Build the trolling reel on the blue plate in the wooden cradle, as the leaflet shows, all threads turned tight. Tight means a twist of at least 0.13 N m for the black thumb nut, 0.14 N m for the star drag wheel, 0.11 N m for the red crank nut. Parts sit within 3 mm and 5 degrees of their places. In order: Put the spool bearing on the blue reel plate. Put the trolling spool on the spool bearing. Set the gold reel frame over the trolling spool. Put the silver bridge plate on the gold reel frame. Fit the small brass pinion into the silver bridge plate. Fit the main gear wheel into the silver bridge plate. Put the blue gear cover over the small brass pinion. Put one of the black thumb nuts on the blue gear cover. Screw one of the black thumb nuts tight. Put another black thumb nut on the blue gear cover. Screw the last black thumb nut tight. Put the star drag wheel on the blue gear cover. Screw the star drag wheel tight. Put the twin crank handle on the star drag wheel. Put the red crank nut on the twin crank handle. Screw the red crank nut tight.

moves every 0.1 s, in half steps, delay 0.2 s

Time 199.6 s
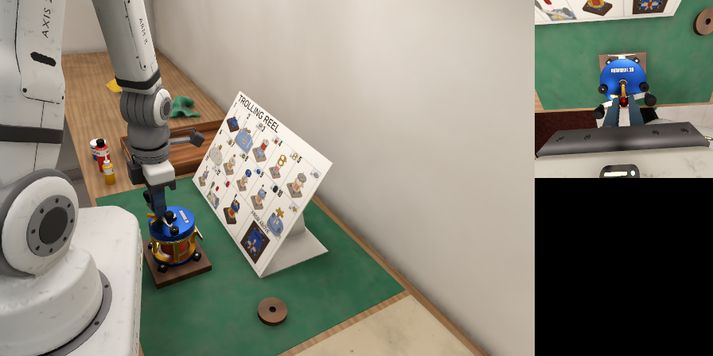C533 R452623400500600500544500410015e445476370

R503500499500620500500
R503500499500620500500
R503500499500620500500
R503500499500620500500
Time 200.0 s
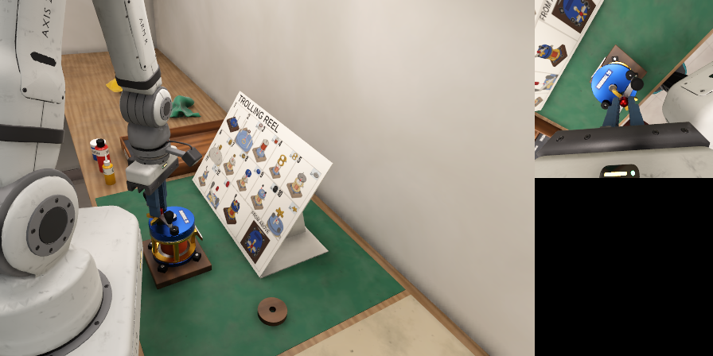C533 R452623400500600500463500407015e445476370

R503500499500620500500
R501500498500620500500
R501500498500612500500
R501500498500574500500
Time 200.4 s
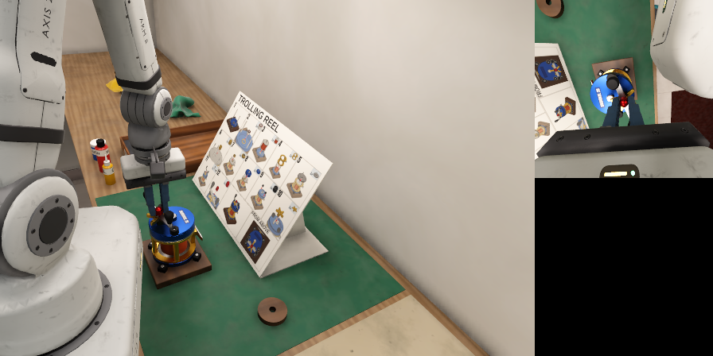C533 R452623400500600500406500465015e445476370

hold
R501498498500506500500
hold
hold
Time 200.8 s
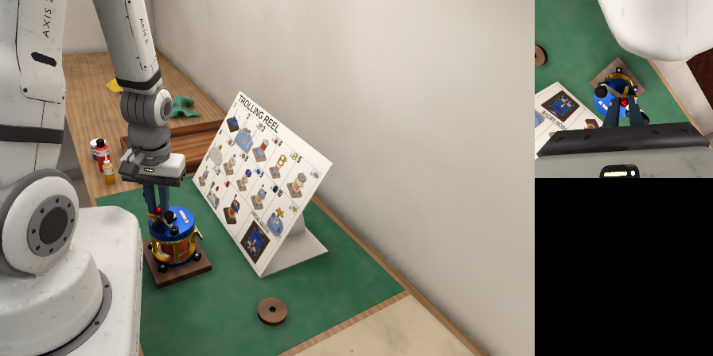C533 R452623400500600500400500508015e445476370

R501498498500498500510
R501498498500498500509
hold
hold
R500500500
